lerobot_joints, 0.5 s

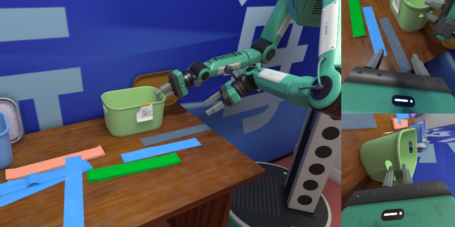R joints 15 -8 -45 68 -4 -17 100, 593 213 119, 69 62 -37, 28 25 93, 20. L joints -2 49 -60 123 -31 -73 -89, 381 253 121, 74 16 -65, 21 -98 -1, 73. Torso joints 806. Camera 313 1194 593, 20 -86 -48, -97 -25 5
{"right_j1.pos": 15.3, "right_j2.pos": -8.5, "right_j3.pos": -45.1, "right_j4.pos": 68.3, "right_j5.pos": -4.2, "right_j6.pos": -17.0, "right_j7.pos": 100.1, "right_grip.pos": 19, "left_j1.pos": -2.2, "left_j2.pos": 49.1, "left_j3.pos": -60.2, "left_j4.pos": 123.5, "left_j5.pos": -30.6, "left_j6.pos": -73.3, "left_j7.pos": -89.4, "left_grip.pos": 66, "t1.pos": 805.5}

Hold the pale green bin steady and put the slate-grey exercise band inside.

{"right_j1.pos": 15.3, "right_j2.pos": -8.6, "right_j3.pos": -45.0, "right_j4.pos": 68.3, "right_j5.pos": -4.4, "right_j6.pos": -17.0, "right_j7.pos": 100.0, "right_grip.pos": 15, "left_j1.pos": -2.1, "left_j2.pos": 44.9, "left_j3.pos": -62.5, "left_j4.pos": 119.8, "left_j5.pos": -33.7, "left_j6.pos": -72.3, "left_j7.pos": -89.9, "left_grip.pos": 66, "t1.pos": 805.6}
